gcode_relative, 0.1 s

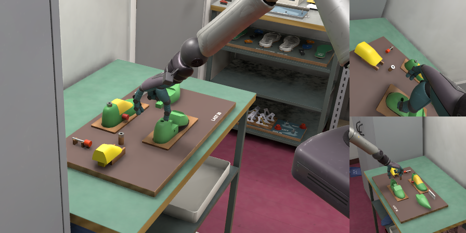R 599 256 111, 3 -6 -100, 83 55 0, 68, tips 15 5 124, 23 89 125, 6 89 125, -10 40 63, -22 39 57. Camera -505 904 784, 74 -48 -47, -52 -85 6

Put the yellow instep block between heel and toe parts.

G91 G1 X-6.4 Y21.7 Z-0.3 A0.9 B0.3 C-0.2 S68.8
